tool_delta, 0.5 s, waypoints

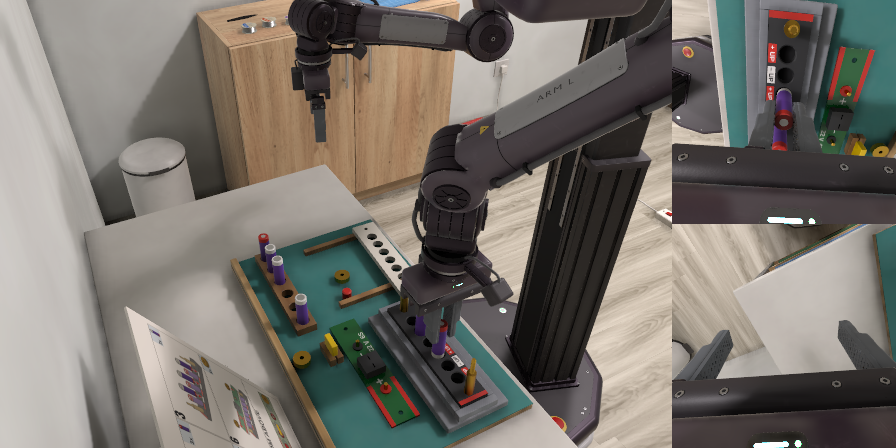R -56 557 1056, 0 100 0, 11 0 -99, 110. L 125 623 554, 0 100 0, -90 0 -43, 17. Base. Camera 717, -2 61 79, 100 3 0

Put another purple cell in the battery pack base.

R500500500 L500500513500500500483 B500500500
